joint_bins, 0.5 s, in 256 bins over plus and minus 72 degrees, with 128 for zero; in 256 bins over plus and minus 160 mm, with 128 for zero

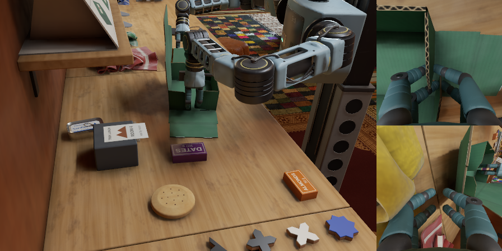R joints 69 74 -79 83 133 -77 -91, 468 -315 853, 0 73 -68, 0 68 73, 12, tips 19 -14 131, 19 15 131, -19 14 131, -19 -14 131. L joints 81 36 -87 107 -97 90 161, 433 95 828, 0 0 -100, -1 100 0, 0, tips 19 -5 124, 19 -18 129, -19 -7 126, -19 8 126. Torso joints 597. Base. Camera 486 1124 1396, -3 -85 -53, -100 2 3

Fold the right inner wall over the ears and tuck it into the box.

134 133 133 153 122 133 152 29 128 128 128 128 128 128 128 128 128 128 128 128 128 128 128 128 128 128 128 0 128 128 128 128 128 128 128 128 128 128 128 128 128 128 128 128
